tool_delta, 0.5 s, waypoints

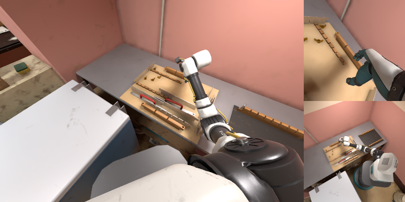R 232 493 552, -1 100 0, 17 1 98, 71, tips 15 5 124, 24 91 125, 6 92 125, -10 40 66, -22 39 60. Base. Head -19 53. Camera 609, 1 81 58, 100 -1 0

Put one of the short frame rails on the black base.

R520590504499499539457t500521500i500476500m500476500r500500500l501500499 B500500500
